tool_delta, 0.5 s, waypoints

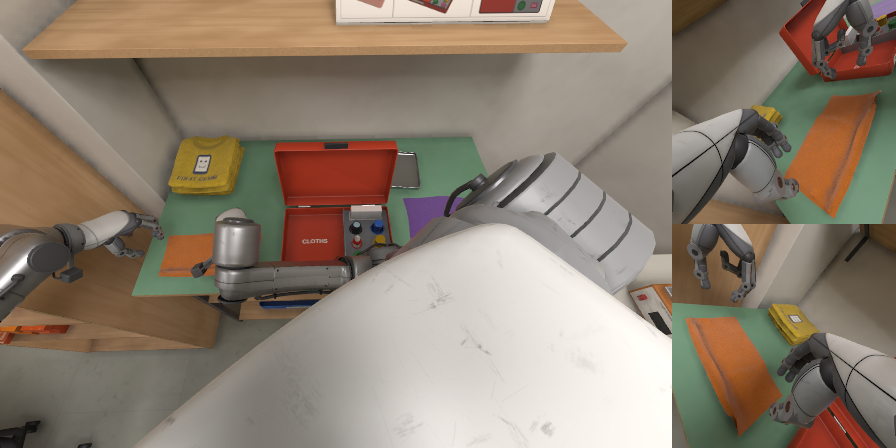R -245 598 296, -3 100 6, -52 -7 85, 40, tips 14 23 134, 25 79 135, 7 79 136, -11 44 71. L -479 596 290, 2 100 8, -48 8 -87, 40, tips 14 -22 134, 26 -79 135, 7 -79 135, -11 -43 71. Base. Head -40 60. Camera 712, 0 86 50, 100 0 0

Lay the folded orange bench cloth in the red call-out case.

R494511488509502490499t500500500i500500500m500500500r500499500 L494489489491502510501t500500500i500500500m500501500r500500500
